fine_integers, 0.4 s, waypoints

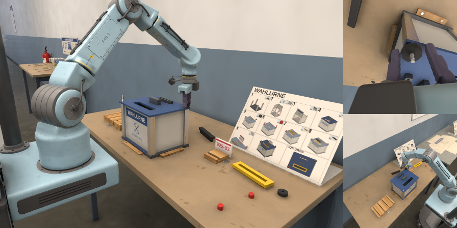R 609 65 1010, 0 0 -100, -87 -49 0, 40. Camera -97 -738 1297, 58 76 -31, 80 -60 1
60850,6529,100958,27148,-15782,55,4008

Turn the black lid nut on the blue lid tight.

59381,7574,100965,31383,-1543,85,4008
